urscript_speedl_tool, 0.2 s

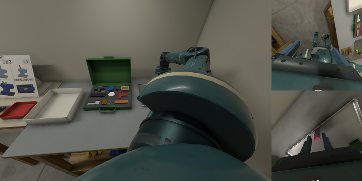R 212 473 673, 0 100 1, 93 1 -36, 35. L -327 -45 -92, 0 100 0, 50 0 87, 110. Base. Head -60 41. Camera 518, 0 65 76, 100 0 0

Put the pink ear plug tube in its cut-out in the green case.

speedl(in_tool([0.000, -0.001, 0.002, 0.00, 0.00, 0.00]), a=5) # right
rq_move(220) # right
speedl(in_tool([0.000, 0.000, 0.000, 0.00, 0.00, 0.00]), a=5) # left
rq_move(0) # left
set_base([0.000, 0.000, 0.00])
set_head([0.00, 0.00])
